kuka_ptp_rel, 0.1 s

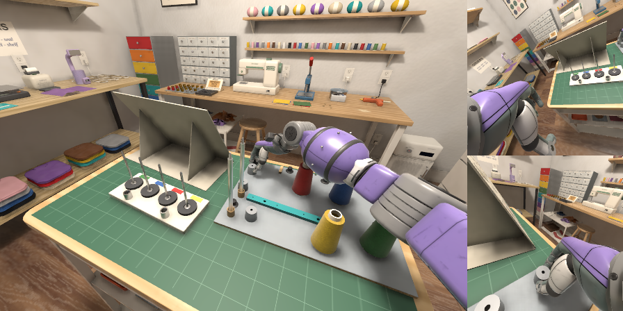R joints 100 33 -57 55 75 -53 17, 730 -195 32, -2 39 -92, 100 4 0, 14, tips 15 27 124, 16 68 125, 6 44 72, -10 40 64. L joints 159 91 -79 112 93 -98 21, 401 418 317, 0 0 -100, -100 0 0, 40, tips 15 -9 116, 15 -84 116, 7 -43 74, -10 -40 66. Torso joints 311. Base. Camera 204 -17 433, 83 -16 -54, -19 -98 0

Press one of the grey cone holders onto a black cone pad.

R: GRIP(0.0)
R: SET_middle({middle_x 0.0, middle_y 0.0, middle_z -1.1})
R: SET_ring({ring_x 0.0, ring_y 0.0, ring_z -1.2})
L: GRIP(39.3)
